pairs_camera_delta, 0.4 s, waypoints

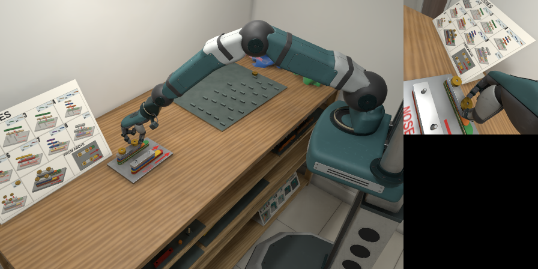R -245 24 1300, -3 77 64, -98 -15 14, 13, tips 8 27 124, 16 64 126, 7 45 70. Base. Camera 924, 3 -77 -64

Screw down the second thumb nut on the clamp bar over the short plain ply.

position x=+1 y=-1 z=+1 rotation rx=-0.1 ry=+0.3 rz=+0.2 grip=+3 thumb thumb_x=-3 thumb_y=-1 thumb_z=+0 index index_x=+10 index_y=+1 index_z=-1 middle middle_x=+0 middle_y=+0 middle_z=-1 | base forward=+0 left=+0 turn_left=+0.0
